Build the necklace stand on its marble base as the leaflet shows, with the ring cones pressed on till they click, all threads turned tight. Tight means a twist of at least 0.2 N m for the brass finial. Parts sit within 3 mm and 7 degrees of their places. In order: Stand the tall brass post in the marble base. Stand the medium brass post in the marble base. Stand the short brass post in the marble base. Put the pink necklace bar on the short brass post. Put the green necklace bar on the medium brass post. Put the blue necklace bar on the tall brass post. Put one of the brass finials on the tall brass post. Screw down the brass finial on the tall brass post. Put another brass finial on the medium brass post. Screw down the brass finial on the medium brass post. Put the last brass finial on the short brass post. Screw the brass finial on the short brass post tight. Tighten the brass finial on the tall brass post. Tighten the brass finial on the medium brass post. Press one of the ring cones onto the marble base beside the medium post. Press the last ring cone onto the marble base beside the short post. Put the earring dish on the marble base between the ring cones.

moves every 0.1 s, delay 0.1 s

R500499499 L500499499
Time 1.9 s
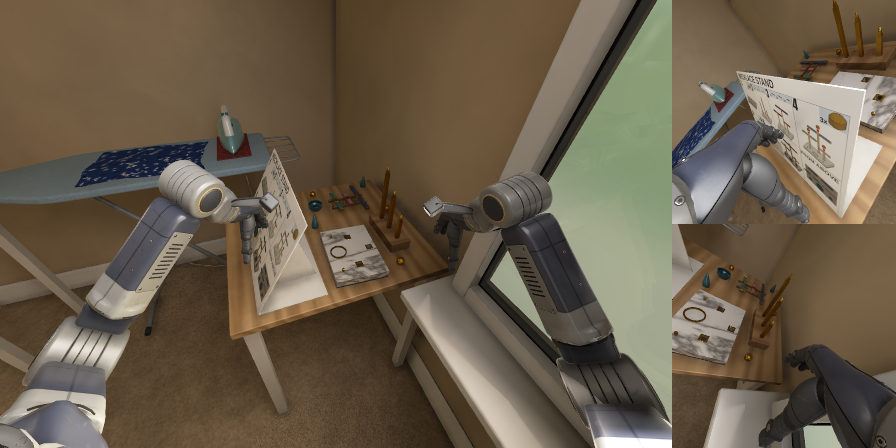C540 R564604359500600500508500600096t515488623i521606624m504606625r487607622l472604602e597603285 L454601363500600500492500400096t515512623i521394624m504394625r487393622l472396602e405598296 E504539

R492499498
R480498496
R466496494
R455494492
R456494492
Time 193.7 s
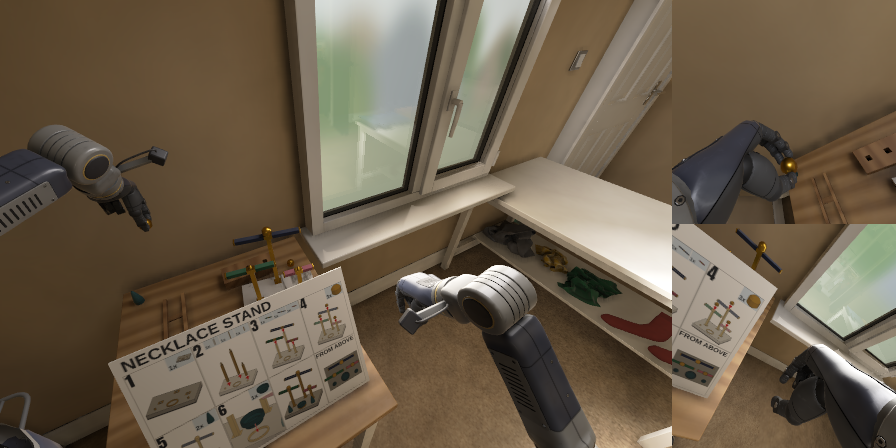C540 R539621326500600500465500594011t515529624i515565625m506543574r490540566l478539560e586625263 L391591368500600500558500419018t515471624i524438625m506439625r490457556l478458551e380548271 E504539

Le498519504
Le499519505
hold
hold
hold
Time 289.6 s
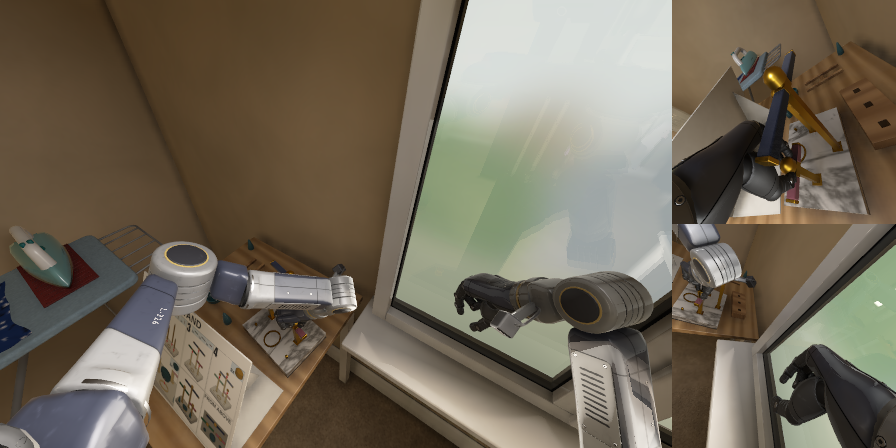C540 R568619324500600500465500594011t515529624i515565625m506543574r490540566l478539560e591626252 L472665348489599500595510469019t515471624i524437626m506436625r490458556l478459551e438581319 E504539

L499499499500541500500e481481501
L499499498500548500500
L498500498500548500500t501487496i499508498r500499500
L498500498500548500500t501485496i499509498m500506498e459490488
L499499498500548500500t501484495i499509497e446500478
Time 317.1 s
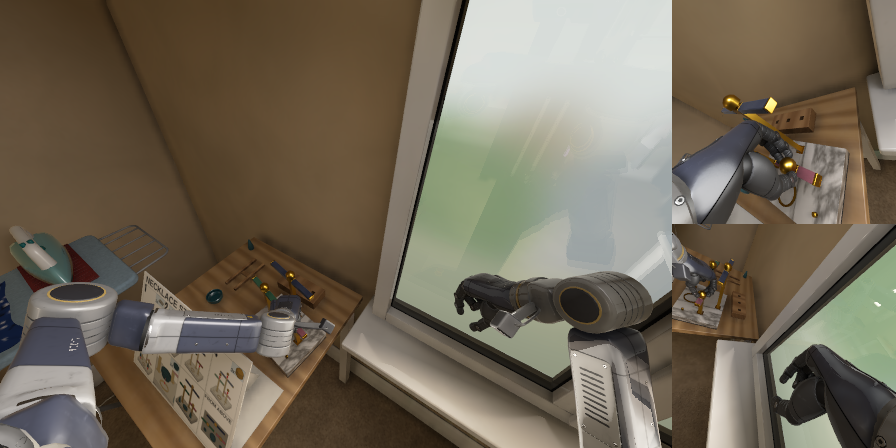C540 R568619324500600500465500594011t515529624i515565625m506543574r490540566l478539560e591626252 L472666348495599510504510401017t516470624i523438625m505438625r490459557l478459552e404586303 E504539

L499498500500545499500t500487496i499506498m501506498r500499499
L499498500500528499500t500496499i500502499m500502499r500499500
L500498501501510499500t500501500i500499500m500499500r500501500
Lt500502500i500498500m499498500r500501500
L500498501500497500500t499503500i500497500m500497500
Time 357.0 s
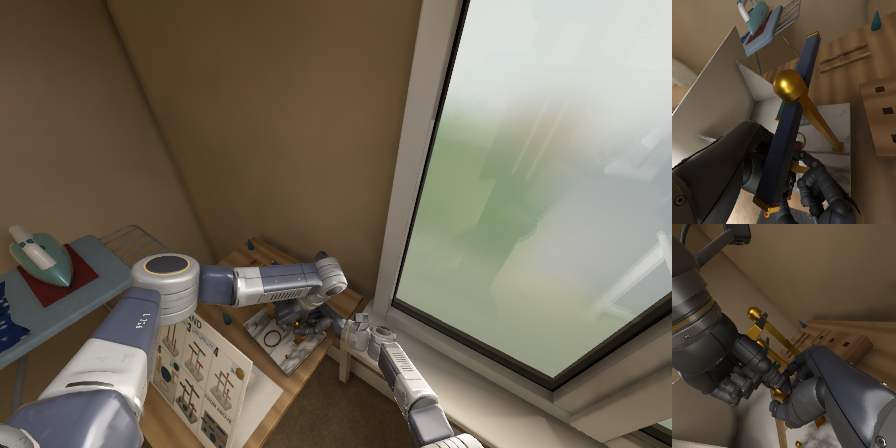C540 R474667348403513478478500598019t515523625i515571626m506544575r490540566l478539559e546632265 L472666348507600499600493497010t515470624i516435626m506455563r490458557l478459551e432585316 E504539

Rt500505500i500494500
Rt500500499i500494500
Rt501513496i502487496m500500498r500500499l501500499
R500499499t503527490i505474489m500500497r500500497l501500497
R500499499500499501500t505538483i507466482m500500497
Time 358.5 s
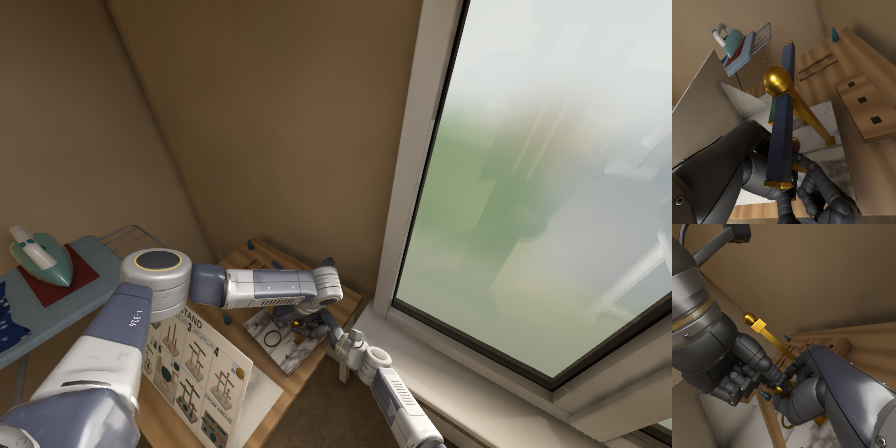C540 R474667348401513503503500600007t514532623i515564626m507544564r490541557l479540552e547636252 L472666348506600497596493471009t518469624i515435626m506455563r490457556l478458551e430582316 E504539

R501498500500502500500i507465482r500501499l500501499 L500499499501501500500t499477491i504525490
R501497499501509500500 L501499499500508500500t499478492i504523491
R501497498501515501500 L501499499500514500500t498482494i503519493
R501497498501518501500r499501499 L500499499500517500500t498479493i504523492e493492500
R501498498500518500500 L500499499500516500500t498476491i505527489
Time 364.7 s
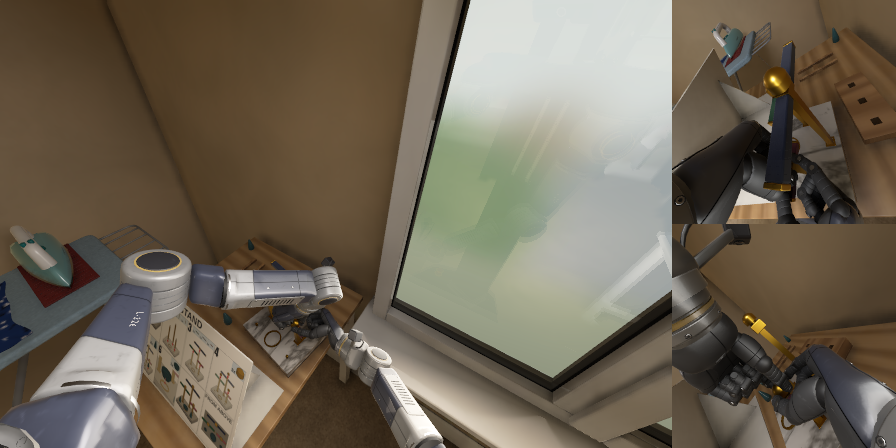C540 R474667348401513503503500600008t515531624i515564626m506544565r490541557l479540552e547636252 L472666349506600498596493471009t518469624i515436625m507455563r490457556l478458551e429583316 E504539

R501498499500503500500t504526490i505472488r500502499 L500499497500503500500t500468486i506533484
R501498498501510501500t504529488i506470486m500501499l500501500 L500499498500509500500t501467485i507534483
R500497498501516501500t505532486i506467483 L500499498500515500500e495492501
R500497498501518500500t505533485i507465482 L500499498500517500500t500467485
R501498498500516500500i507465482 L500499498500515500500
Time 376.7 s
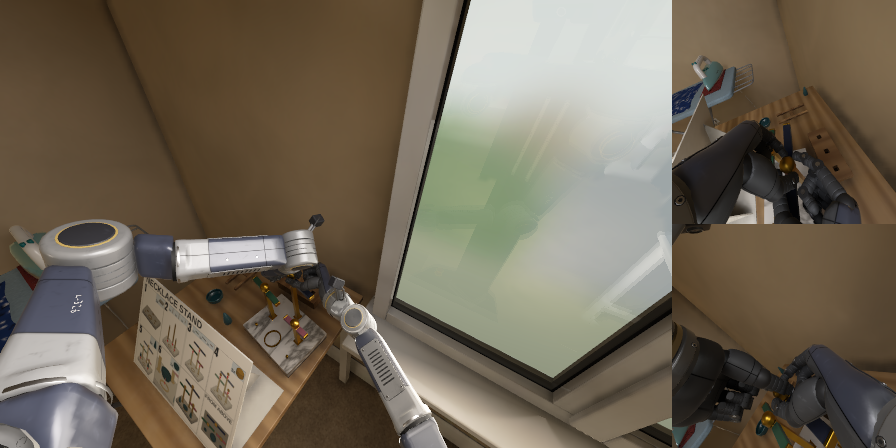C540 R471639369405521525525500597015t514526624i515567626m507545563r490542556l478542551e543634258 L470638369519596521587493451015t518473624i515431625m506455563r490457556l478458551e416566314 E504539

R501500499499498500500t501499501m499500506r500499507l501498505 L500499499500498500500t498502500i500501500m500501507r500502506l501502505
R500501501499488500500m500500502l501499503 L500499499500488500500i500501500m500500506l500500503
R500500503500477500500m500500502l500500503 L501499499500477500500t499500500m500500502r500500504l500499503e521505509
R502498505501472500500m500500502r500500502l500500503 L502500499500472500500t499500500m500500502r500500502l500500502
R503498504501473500500m500500502r500500502l500500502 L503499499500473500500m500499502r500500502
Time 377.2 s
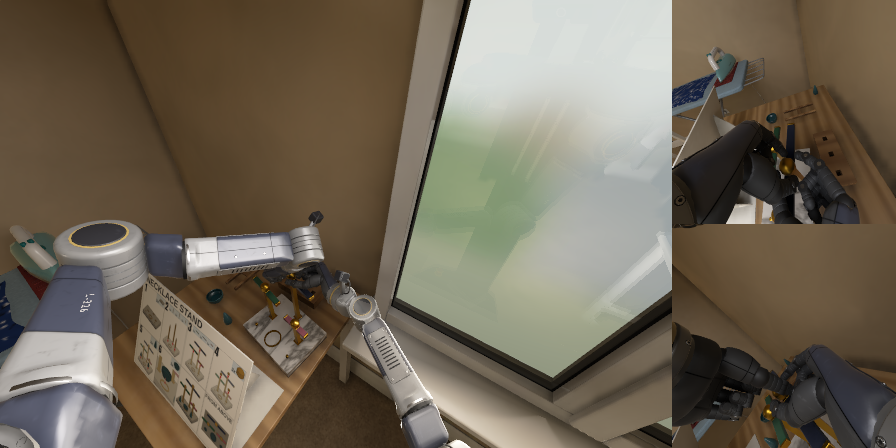C540 R471640369403521508508501600019t515524625i515570626m506544570r490540564l478540557e544632265 L470638369515596524594493467018t516476624i515430625m506457572r490459563l478460557e421567316 E504539

R502497501500482500500m500500503 L502500498500483500500r500500502
R501498498500493500500r500500501l501500501 Lt500497500i500504500l501501502
R499499496 L499499497500499500500t500496500r500500501
Rm500499501 L500498497t500496500i500504500
Lt500496500i500505500
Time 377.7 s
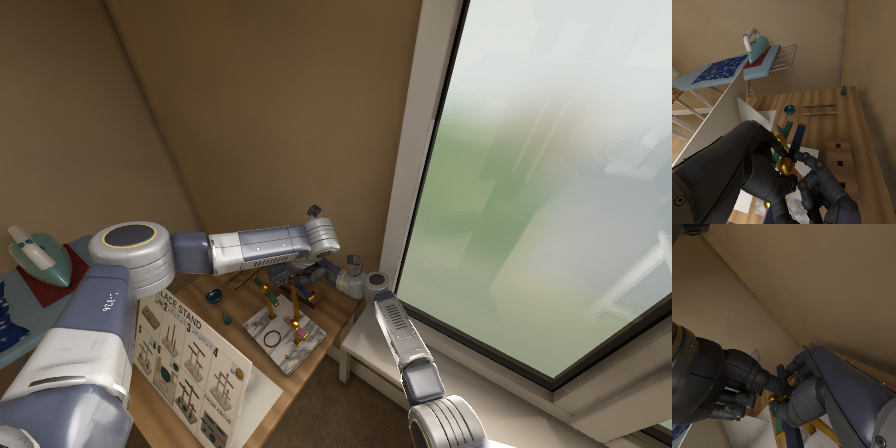C540 R471639369404521482481500598018t515524625i515570626m506544573r490540566l479539559e544626276 L470638368509596527599493493015t515474624i515432625m506456574r490459566l479461559e426570317 E504539

Rm500500501
Lt500495499i501506499
Lt501481494i503519493m500500498r500500498l500500498
Lt503468487i505531486m500500497r500500497
Lt504465484i506533483m500500497r500500497l501500497
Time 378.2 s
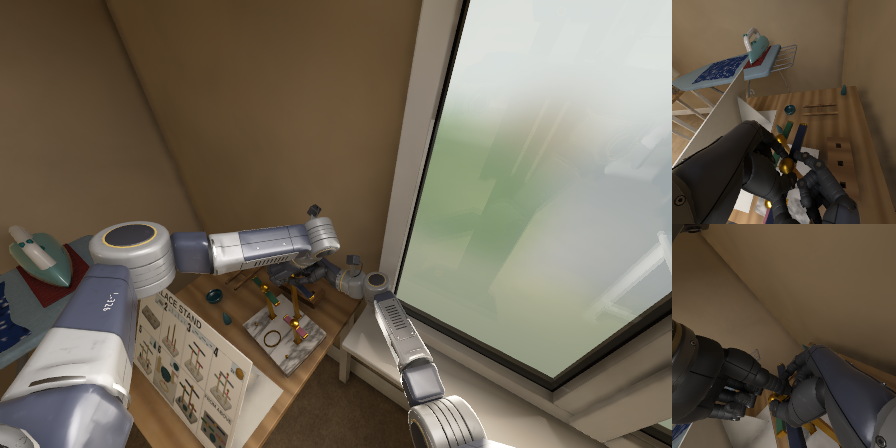C540 R471639369404521482482500598018t515524625i515570626m506544574r490540566l479539559e544626276 L470638368509596527599493493010t515471624i515436625m506456573r490459565l479461559e427570318 E504539

Lt504465484i506534483m500500497r500500497
R501499499 Lm500500497r500500497l501499497
Lm500500497r500500497
Lm500500497r500500497l500500498
Lm500500497r500499497l500500498
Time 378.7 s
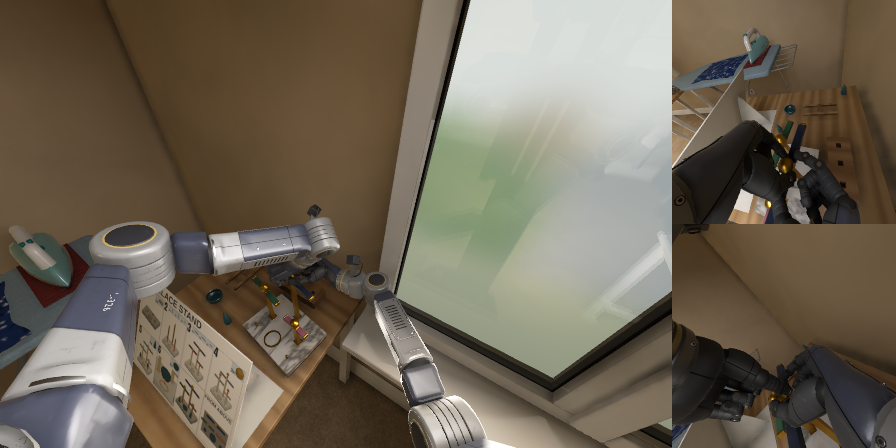C540 R471639369404521482482500598018t515524625i515570626m506544574r490540566l479539559e544626277 L470638368509596527599493493008t515469624i515437625m507456568r490460561l479460555e427570318 E504539

L500499499
Lm500500497r499499498l500499498
hold
Rt500505500i500495500
Rt500506500i500494500 Lm500499499r500499499l500499499
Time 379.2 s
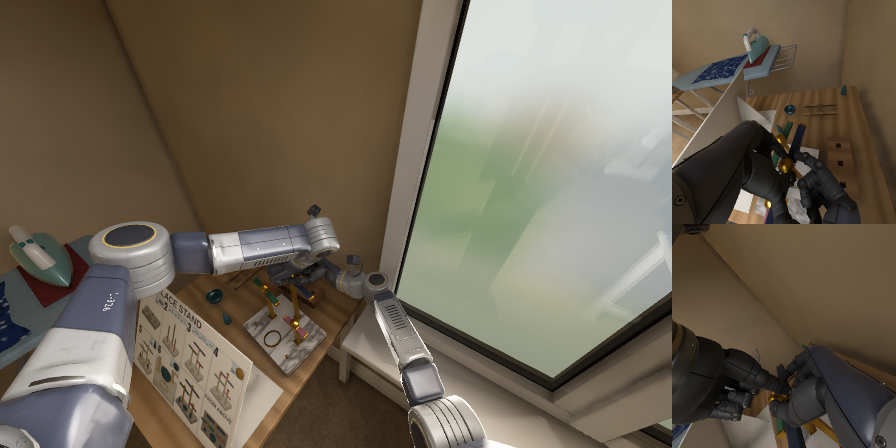C540 R471639369404521482482500598018t515524625i515570626m506544574r490540566l479539559e544626277 L470638368509596527599493493008t515469624i515436625m507456564r490459557l479459552e427570318 E504539

Rt500506500i500494500
Rt500500499i500494500
Rt501508498i501493498
Rt502522493i503480493m500500497r500500498l500500498
Rt504535486i506469485r500500497
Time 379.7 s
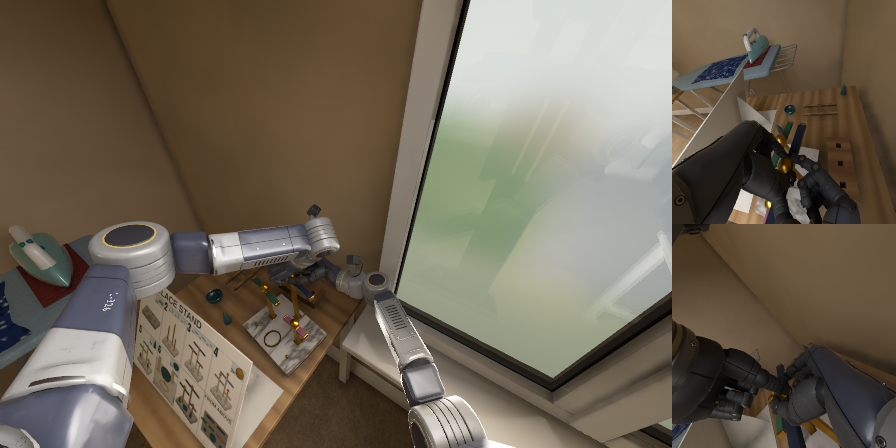C540 R471639369404521482482500598011t515527625i515563626m506544574r490540566l479539559e544626277 L470638368509596527599493493008t516469624i515436625m507455563r490458556l478459551e427570318 E504539

Rt505539482i507466482m500500497r500500497l500500497
R501498499500501500500t505538483i507466482m500500497r500500497 L500499499500501501500
R501498498500507500500m500500497r500500497l501501498 L500499498500507501500
R501499497500514500500m500500497r500500497l501501498e504512478 L500499498500514500500t504468486i506531485r500499499e490493497
R501499496500518500500m500500497r500500497l500501498 L499499498500517500500t503474490i505526489
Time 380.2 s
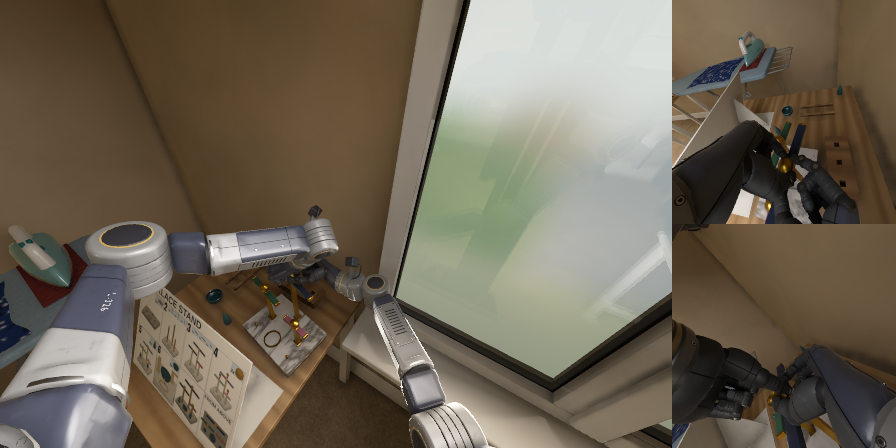C540 R471640369403521486485500599009t515529624i515562625m507544569r490540561l479540556e544627274 L470638368509596526599493489008t516469624i515436625m507455563r490458556l478459551e426570317 E504539

R500499496500517500500 L499499499501516500500t502472489i505528488
R501498497501511501500t505537483i507465482m500500497r500501497l500500498 L500499499501510500500t501470488i505530487
R501499499 Lt501467485i506533484
Rm500500497l500501498 Lt501465484i505534483
R501499500500501500500
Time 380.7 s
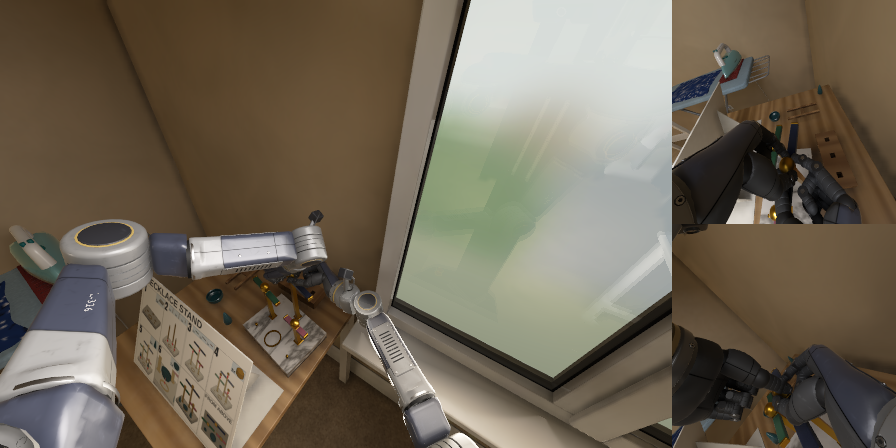C540 R471639369402521507507500600008t514530624i515564625m507544565r490541557l479541552e545632265 L470638369515596524594493468009t517469624i517436625m507455563r490457556l478458551e420567316 E504539

Rm500501498r499501499
hold
R501499499500502500500 L500499499500501500500
R501499498500508500500 L500499499500508500500
R500500497500515499500 L500499499500514500500
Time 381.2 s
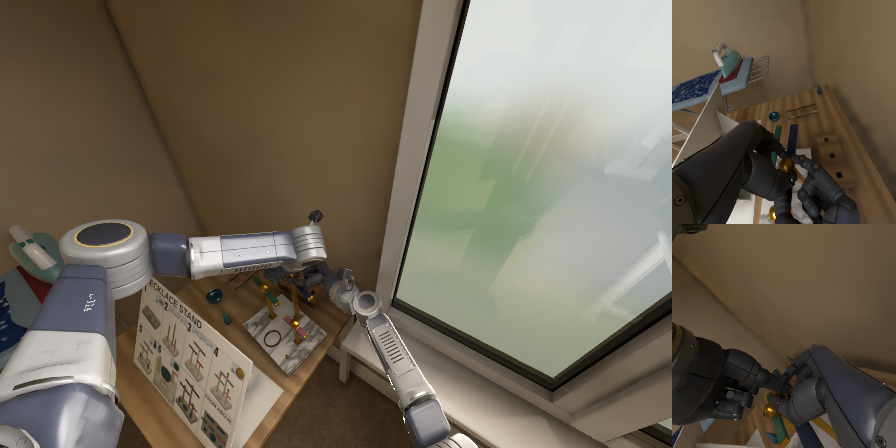C540 R471639369403521509509501600009t514530624i515564626m507545562r490542556l478542551e545632265 L470638369516596524594493466008t517469624i516436625m507455563r490457556l478458551e420567316 E504539

R500500497500517499500 L500499499500516501500e487492495
R500499497501517500500 L500499499500516500500
R499499498501512501500 L501499499500511500500
hold
Rt506535484r500501499
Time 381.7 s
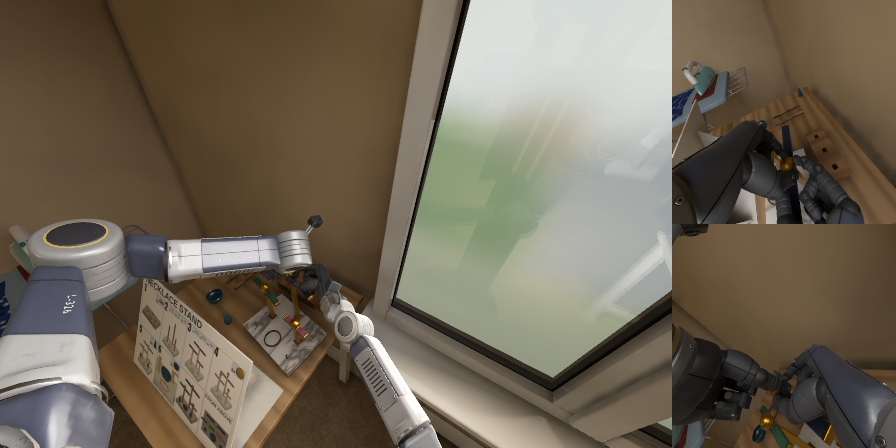C540 R472640368408521532533500594008t514531624i515563625m507545562r490542556l478542551e543634256 L469638369520596519583493445008t520469624i515436625m507455563r490457556l478458551e414565313 E504539

Lt497467484i507535482
hold
hold
R499498500501497500500 L502498498500497500500t496467484
R499498501500492500500t504530488i506469485 L502498498500493500500t498472488i506531486
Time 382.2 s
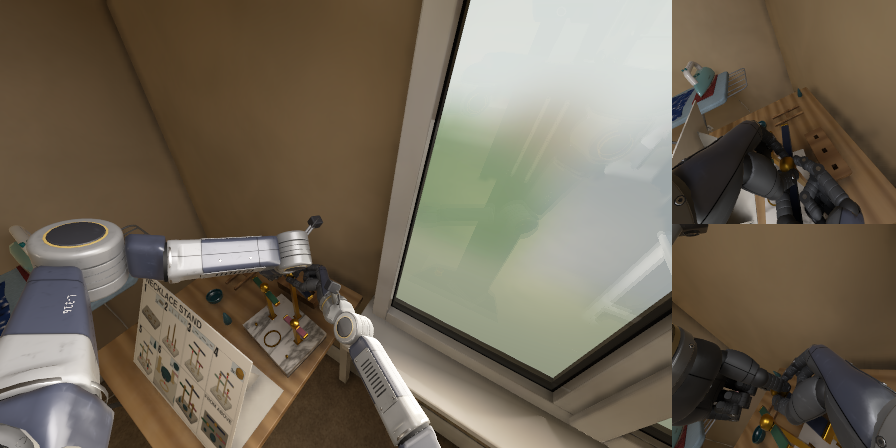C540 R472640368407521532532500595008t515531624i515563625m507545562r490543556l478542551e542634256 L469638369520596519583493445008t520469624i515436625m507455563r490457556l478458551e414565313 E504539

R500498501500493500500t502513496i502486495 L502499499500493499500t498487496i502514496
Rt500499500i500501500 Lt501500500i500499500
Rt500499500i500502500 Lt500502500i500498500
Rt500498500i500502500 Lt500503500i500498500
Rt500497500i500503500 Lt500504500i500498500
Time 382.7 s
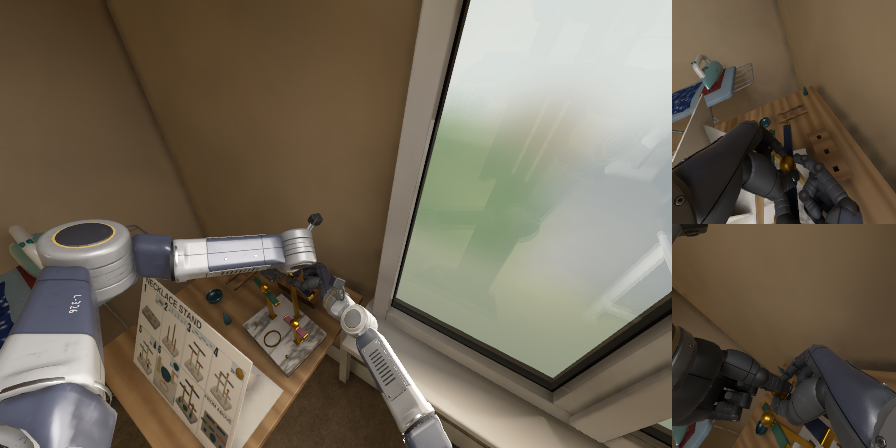C540 R471639368405521525525500597012t515529624i515566626m507545562r490543556l478542551e546634259 L469638369519596520587493452012t520471624i515433625m507455563r490457556l478458551e416566314 E504539

Rt500495500i500504500m500499504r500500503l501498502 Lt498505500i500497500m500501504r500502504l500501503
Rm500498507r500499503l501498503 L501499499t497504500m500501506
Ri500501500m500498507r500498507l500498506 L501499499t496502500i500499500m500500506r500502507l501502506
Rm499500506r500499504 Lm500500506
R501500499500499500500m500500502 Li500501500m500500505r500500504l500500503
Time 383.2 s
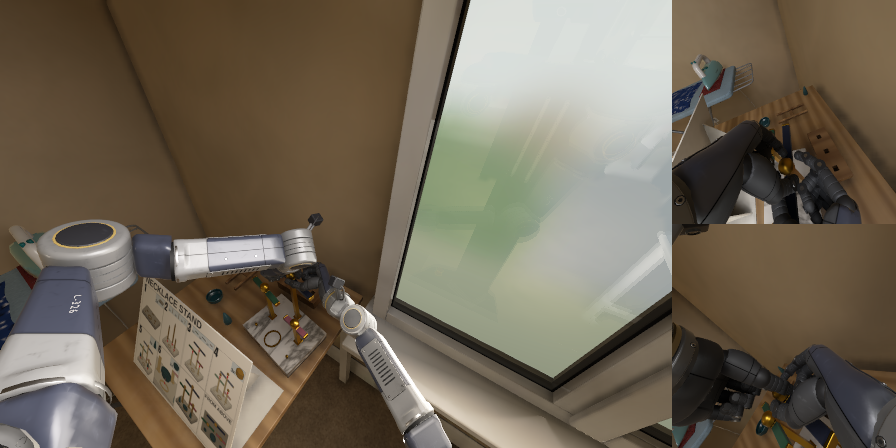C540 R471639369405521525525500597018t514524624i515570626m507543570r490541561l478539556e546634259 L470638369520596520587493452018t517476624i515429625m507456569r490460562l479461556e416566314 E504539

R501501501500491500500m500500503r500500502l501500502e501496511 L501499498500491501500t499501501m500501503r500500502l500500502
R501500503500480500500 L502499498500480501500m499500502r500500502l500500502
R502498504500473500500m500500502r500500502l501500502 L503500499500474500500t499500500r500500502e525508510
R501498504501471500500m500501502r500500502l500500501 L503500499500471500500
R501497502501479500500m499501502 L502500498500479500500t500501500m500500501
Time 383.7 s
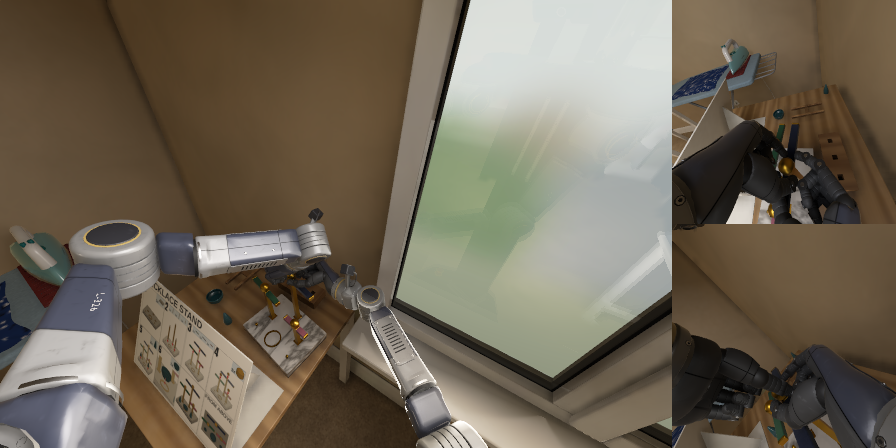C540 R471640369402521495495501600018t514523624i515570626m507543573r490541564l479539559e546630269 L470638369512596525598493480017t515475624i515430626m506457573r490460566l478461559e422568317 E504539

L501499498500491500500t500499500i500502500
Rr500499501 Lt500496500i500506500
R500499496500500500500 Lt500495500
Lt500496500i500506500
Lt500499499i500503499
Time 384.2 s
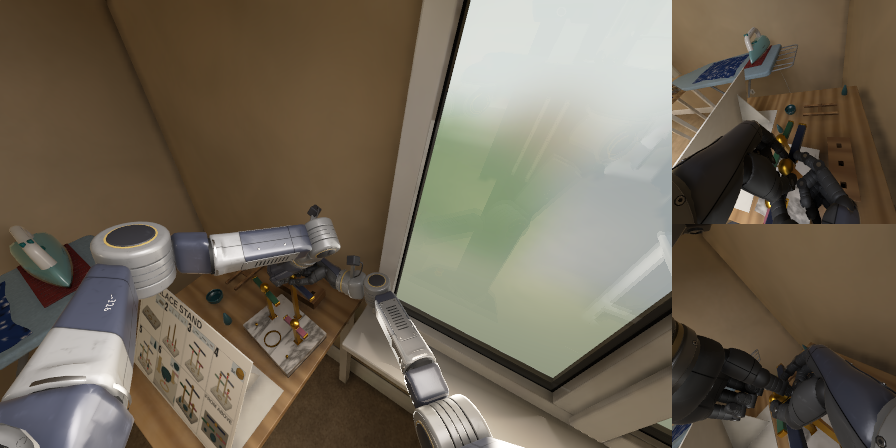C540 R471639369404521482482500598018t514523624i515570626m506544575r490540566l478539559e546626277 L470638368509596527600493493012t515473624i515434626m506457574r490460566l478461559e427570318 E504539

Lt501488497i502513496m500500498r500500498l501500499
R500499500 Lt502480494i503520493m500500497r500500497l501500497
Lt503477493i504521492m500500497r500500497
Lt502477492i504522492m500500497r500500497l501500497
Lt502477492i504523491m500500497r500500497
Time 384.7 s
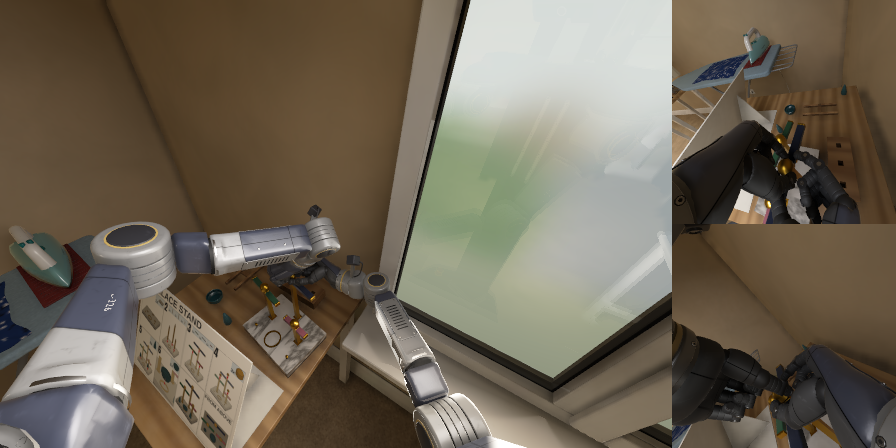C540 R471640369404521482482500598018t514523624i515570626m506544575r490540566l479539559e546626277 L470638368509596526600493493009t515471624i516437625m506457571r490460563l479461557e427570318 E504539

Lt502476492m500500497r500500497l500500498
Lt503476491i503524490m500500497r500500497l500500498
Lt503475491i503525490m500500497l500500498
Lt503475490i503526489m500500497r500499497l500499498
Lt503473489i499529487m500500497
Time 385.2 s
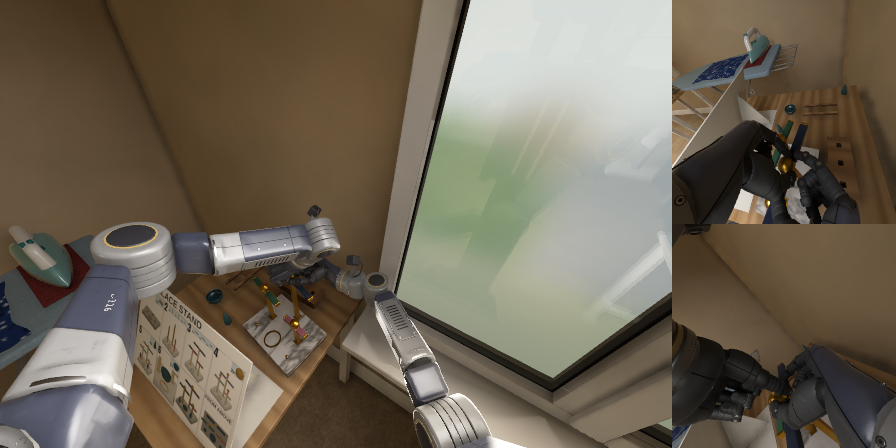C540 R471640369404521482482500598019t514523624i515570626m506544575r490540566l478539559e546626277 L470639368509596526600493493000t515465623i525443624m506456566r490460559l479460553e427570318 E504539

Li498514492m500499498l500499499
Rt501502501 Lt505480490i502518490m500499498r499499499l500499499
Rt501500501i500497500 L498500496t502510504i497492505m500500510r500501509l500501508
Rt501500500i500494500 Lr500501509
Ri500494500 Li498494504
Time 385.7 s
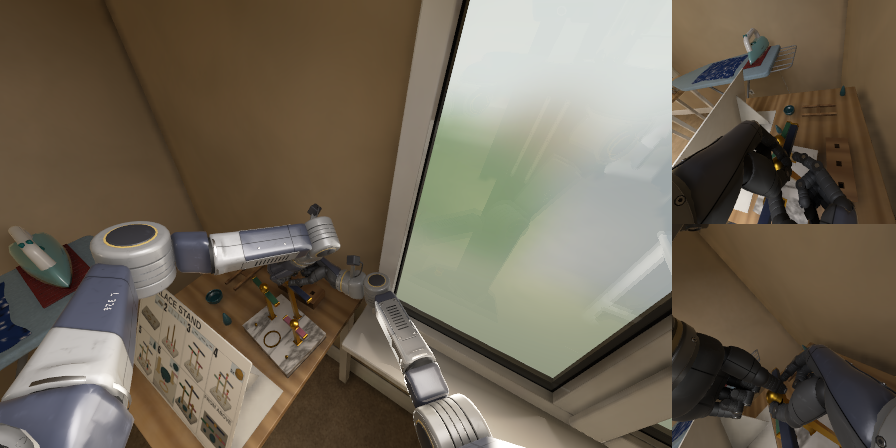C540 R471640369404521482482500598020t515521625i515569626m506544575r490540566l479539559e546626277 L470638369509596527599493493000t513463622i518451623m506457569r490460562l479460556e427570318 E504539

Ri500493500 Li499497503
Ri500493500 Li499498502m500500501
Ri501492500 Lt501484496i501507497m500500499r500500499l500500499
Ri501491499 Lt503470489i504520489m500500497r500500497l500500497
Ri502489499 Lt505462481i506528480l501500497
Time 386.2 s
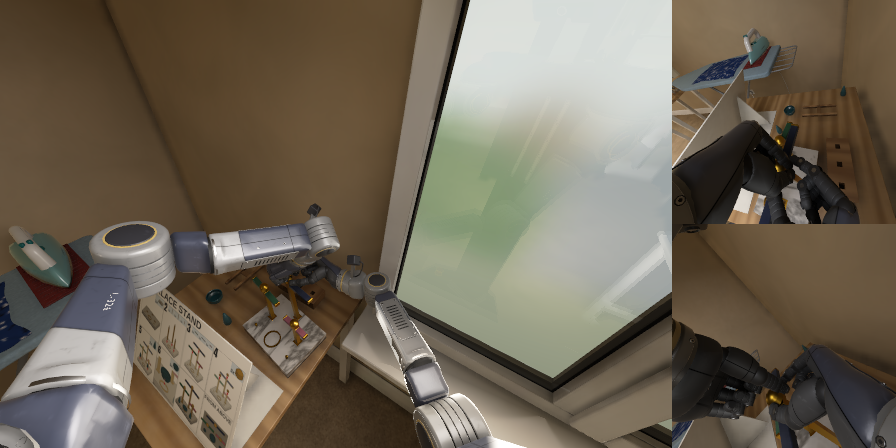C540 R471640369404521482482500598018t514520625i515562627m506544575r490540566l479539559e546626277 L470638369509596527600493493000t515464624i518454624m506456573r490460565l478461559e427570318 E504539

R500499498t501503500 L500499498500500500500i506527481m500500497r500500497l501499497
Rt501507499i502490497m501500498r500500499l500500499 Lt506467482m500500497r500500497l501499498
Rm501500497r500500497l501500498 Li507525482m500500497r500500497l500500498
Rt501509499i501489497m500500497l501500497 Lt507468482m500500497r500500497l500500498
Ri501489497m500500497r500500497 Lt507469482i507524483m500500497r500500497l500500498
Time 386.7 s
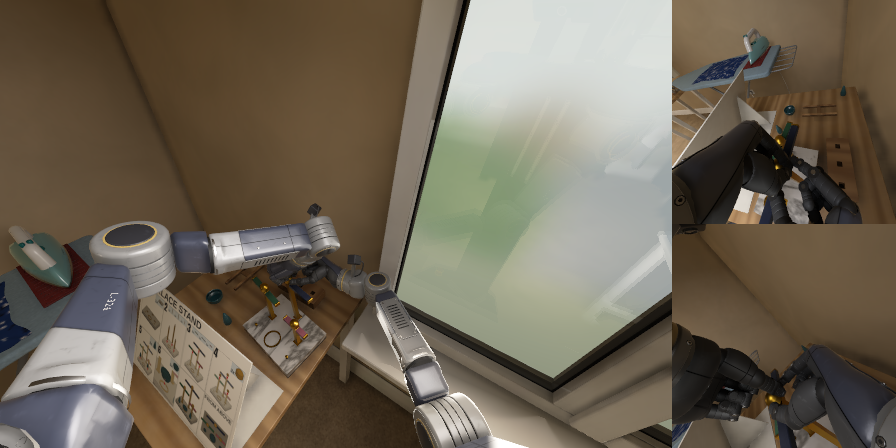C540 R472640369404521483482500598016t515520625i516559627m506544573r490540565l479539558e546626277 L470638369509596527600493493000t512461623i518455623m506456569r490460561l479460555e427570318 E504539

Rt501511499i502486496m500500497r500501498l500501498 Lm500500497l500499498
Rl500501499 Lm500500497r500499498l500499498
Rt501510498m500499500 Lt508468483i507525483l500499498
Rm500500501l500500501 Li506525483m500499498
Rt501508498i501489496r500500501 Lt504510502i498480503m500500507r500501507l500502505
Rt501502500i500499499m500500502r500500502l500500502 Lt504518502i497472503
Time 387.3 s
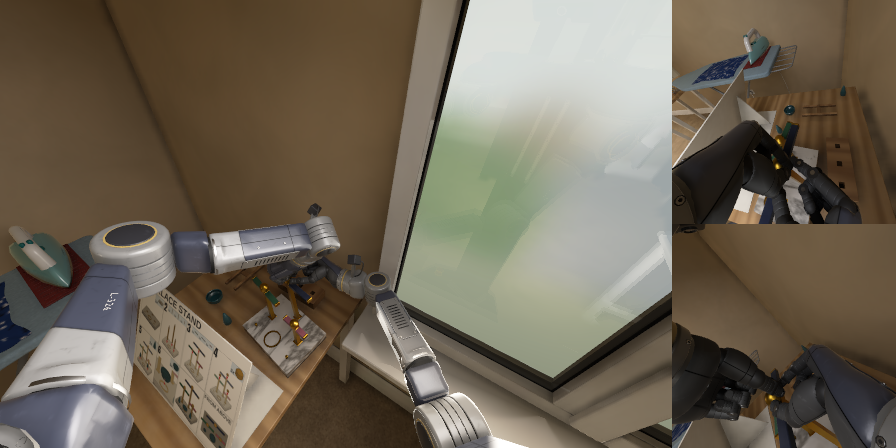C540 R472640369404521483482500598012t514524624i516558627m506543570r490541562l479540556e546626277 L470638369509596527600493493000t511460622i518455622m506456564r491459557l478459551e427570318 E504539

Rt502495500i500512499m500500502 Lt503522502i498472503
Rt501492501i499517499m500500503r500500502l500500502 Li497466504m500500502l500500502
Rt501491500i500516498r500500502 Li497467504m500500502r500500502l500500502
Rt500495500i500508499m500500503 Lt501507501i496471501m500500502
Rt500499500r500500501 Lt501505500i499499500m500500503l501500502
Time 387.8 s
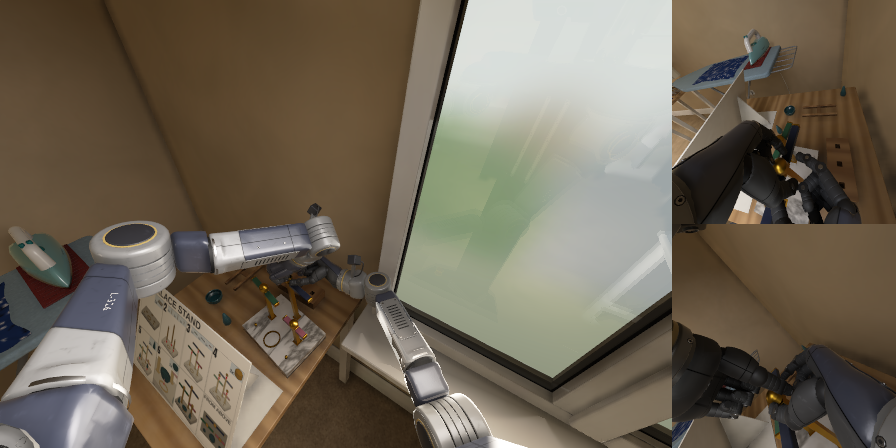C540 R472640369404520482482500598026t515519625i515575626m506544573r490540565l478540559e546626277 L469638369508596527600493493027t514480624i515420625m506456572r491460564l478461558e426570318 E504539

Ri500499500m500500502l501499501 Lt502504500i500509500
Lt502504500i501511500
Lt503503500
Lt503502501
Li500501501
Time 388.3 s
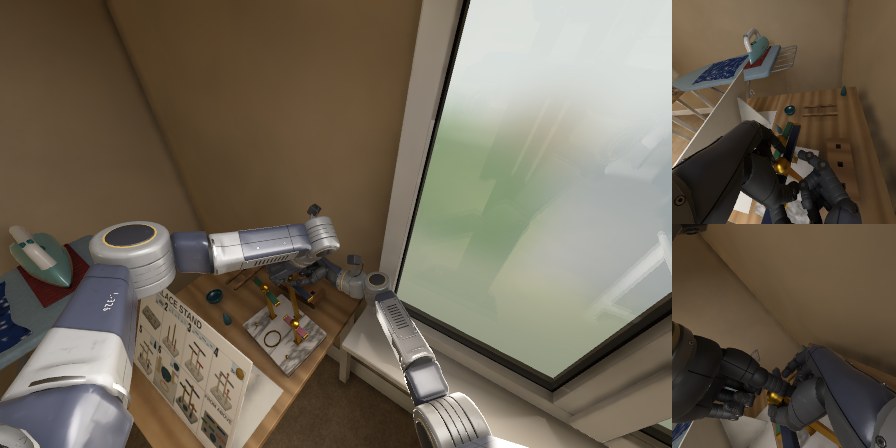C540 R472640369404521482482500598028t515517625i515576625m506544575r490540566l479539560e546626277 L470638369509596527600493493029t514484624i515423625m506456575r491460566l479461560e427570318 E504539

R502499499m499499500 L500497499
R506498500 L500493498t503501500
R512497501 L499487496
R518495501 L499483494t501499500
R520495502 L499481494t499498500
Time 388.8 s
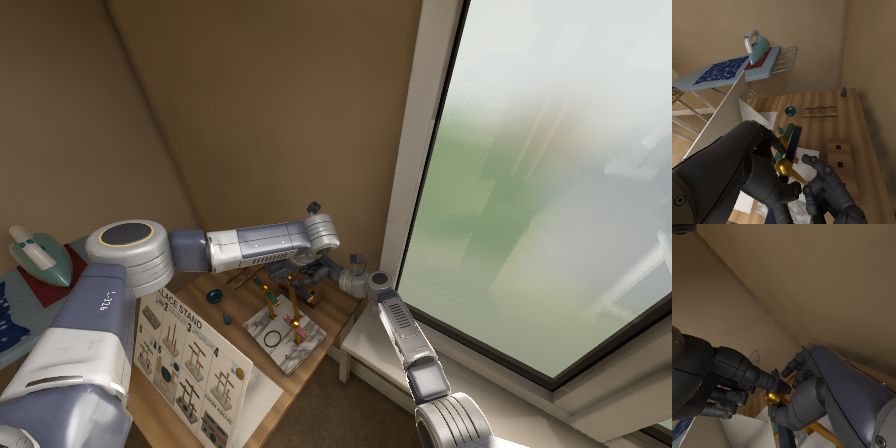C540 R474639370404521482482500598027t515517625i515576625m505543575r490540566l479539560e547626277 L470635368509596527599493493030t517485625i515424626m506456575r491460566l479461560e426569318 E504539

R518495502m501500499 L499482494
R513495502 L499486495
R508497501 L499492497t499499500
hold
L500499498
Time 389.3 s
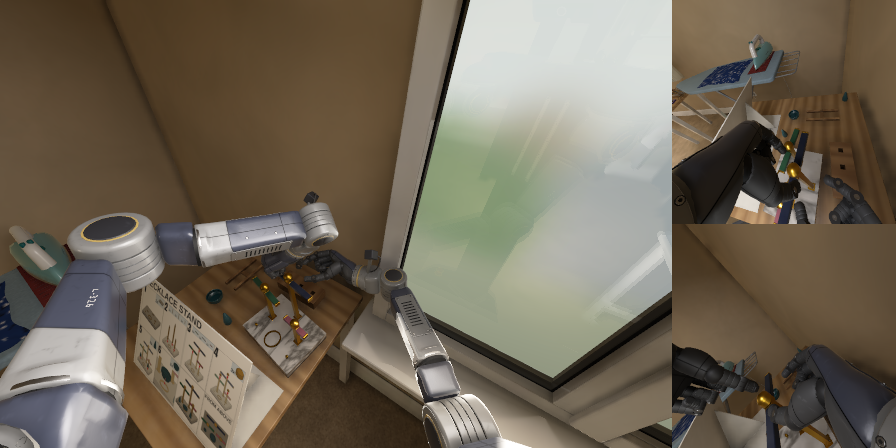C540 R482637371404521482482500598027t515517625i515576625m506543574r490540566l479539560e549626278 L469627366509596527600493493028t516483625i515424626m506456575r491460566l479461560e424565317 E504539

hold
hold
L499511497t500496500i500504500e501503500
L497523496i500505499m500500499e501507500
L498526499t500491499i501509499m500500497r499499498l500500498e502511500
L500522502t500498500i500503500m499500500r499500500l500501500
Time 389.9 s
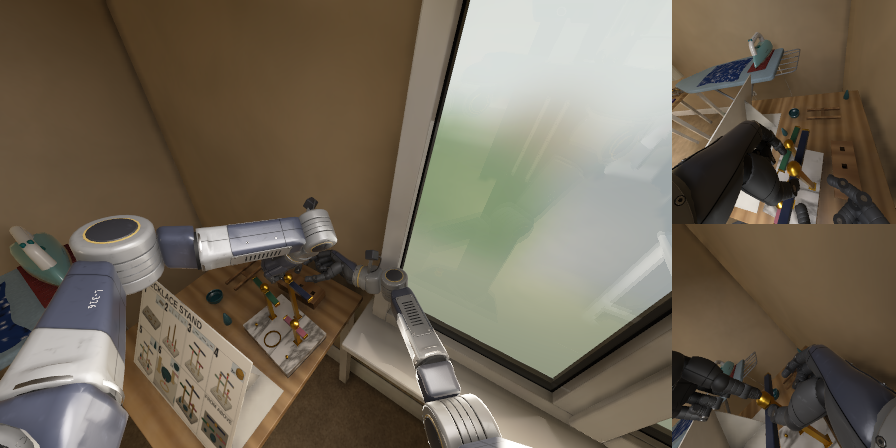C540 R482637371404521482482500598027t515517625i515576625m506543574r490540566l479539560e549626278 L468632365509596527600493493023t515480625i515427626m506456574r491460566l479461560e423567317 E504539

L501513502i500499500m500500501r500500501l500500501
Lt500498500i500503500l500500501
Lt500496500
Lt500495500
Lt500495500i500504500
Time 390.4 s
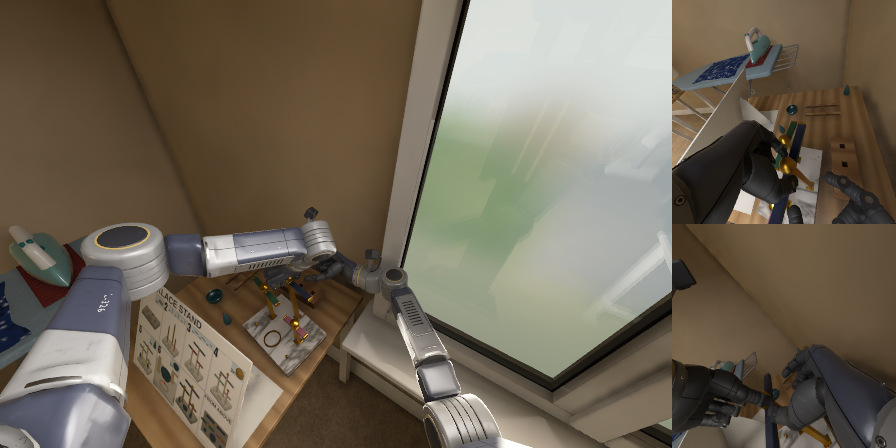C540 R482637371404521482482500598027t515517625i515576625m506543574r490540566l479539560e550626278 L468638366509596527600493493015t515475624i516433625m506456574r490460566l479461560e424570317 E504539

Lt500495500i500504500
Lt500498499i500502499
Lt500494498i500506498m500500499r500500498l500500499
Lt501489497i502511497m500500497r500500497l501500497
L501499499t501488497i502512497r500500497
L502499500501499500500t501488497m500500497r500500497l501499497
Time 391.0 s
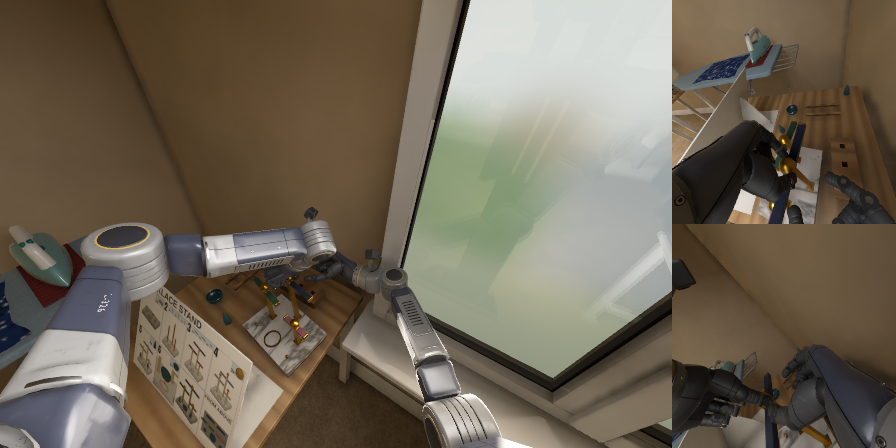C540 R482637371404521482482500598027t515517625i515576625m506543574r490540566l479539560e550626277 L468638366509596527600493493011t515471624i516435625m507456572r490460564l479461558e424570317 E504539

L503499502t501487497m500500497r500500497
L504499503500498500500t501491498i500507498m500500497r500500497l500500498
L504499503t501495499i500504499m500500497r500500497l500500498
L503499501500499500500m500500497r500499498l500500498
Lt500496499i500504499
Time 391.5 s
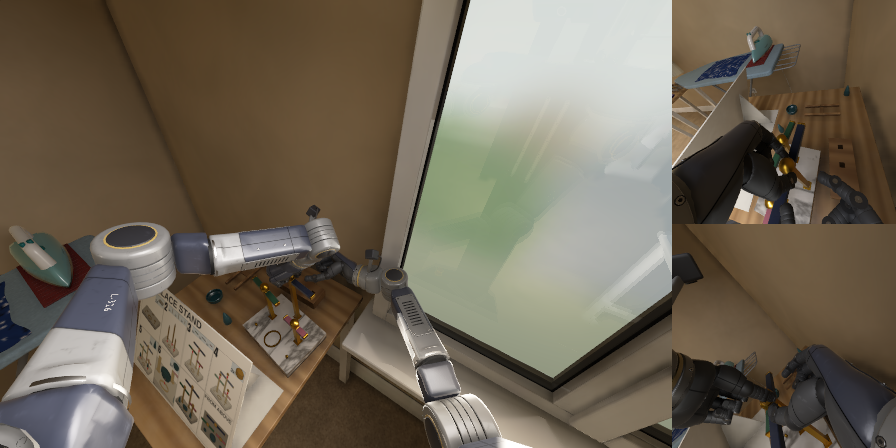C540 R482637371404521482482500598027t515517625i515576625m506543574r490540566l479539560e550626277 L469638368508596527600493496011t515471624i515435625m507456567r491460559l479460554e427570318 E504539

Lt500499500i500502500m500500501r500500501l500500501
Lt500501500i500499500m500500502
L500499499t500502500i500498500
Lt500503500i500497500
Lt500504500i500496500
Lt500504500m500500502r500500502l500500502
Li500498500m500500505r500501503l500500503
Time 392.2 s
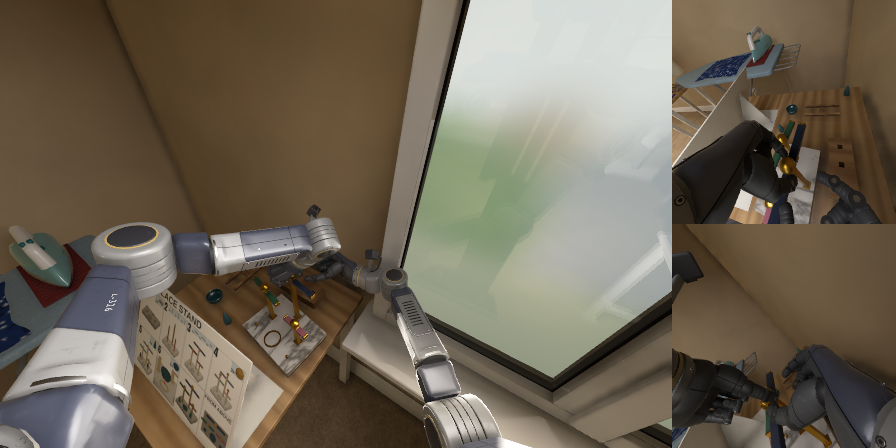C540 R482637371404521482482500598027t515517625i515576625m506543574r490540566l479539560e550626278 L470638368508596527600493496017t515475624i515431625m507456568r491460560l479460555e427570318 E504539

Lr500500502
Lm500500503r500500502l500500502
Lm499500502r499500502
L500495497l500500501
L499490496m500500501r500500502
